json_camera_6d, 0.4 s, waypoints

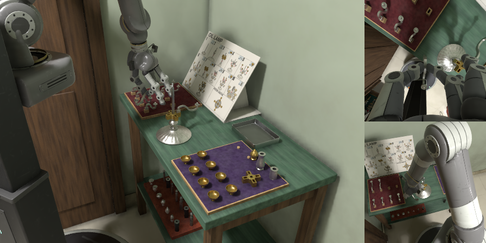R -140 -121 1283, 7 79 61, 85 27 -46, 0, tips 0 -13 176, 30 95 176, 0 10 178, -30 95 176. Base. Camera 712, -1 -86 -51
{"arm": {"position": [-0.140, -0.121, 1.283], "rotation": [0.528, -0.546, 0.650, 0.846, 0.274, -0.457], "gripper": 0.000, "thumb": [0.000, -0.013, 0.176], "index": [0.030, 0.095, 0.176], "middle": [0.000, 0.010, 0.178], "ring": [-0.030, 0.095, 0.176]}, "base": [0.000, 0.000, 0.000]}

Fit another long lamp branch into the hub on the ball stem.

{"arm": {"position": [-0.137, -0.094, 1.237], "rotation": [0.838, -0.380, 0.392, 0.535, 0.427, -0.729], "gripper": 0.000, "thumb": [0.000, 0.007, 0.166], "index": [0.030, 0.095, 0.176], "middle": [0.000, -0.017, 0.163], "ring": [-0.030, 0.095, 0.176]}, "base": [0.000, 0.000, 0.000]}
